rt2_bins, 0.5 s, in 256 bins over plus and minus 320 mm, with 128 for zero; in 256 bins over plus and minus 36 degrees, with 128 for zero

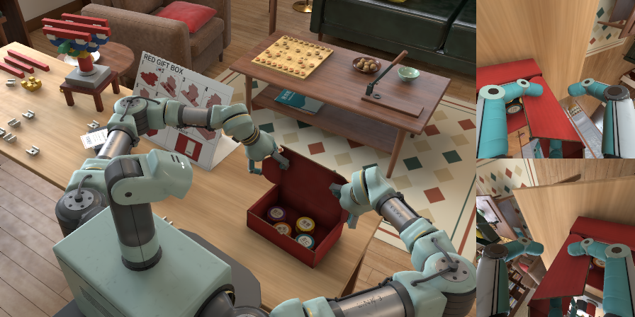R 612 -136 890, 45 30 -84, -81 53 -25, 41, tips 0 -28 133, 24 15 133, -24 15 133. L 615 116 889, 45 -30 -84, 82 51 25, 42, tips 0 29 133, 26 -15 133, -25 -14 133. Base. Camera -229 -419 1806, 58 47 -67, 63 -78 0

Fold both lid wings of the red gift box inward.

0 124 140 131 141 115 160 166 128 127 128 129 129 128 127 129 128 123 116 132 116 116 98 168 128 129 128 129 128 128 127 127 128 128 128 128
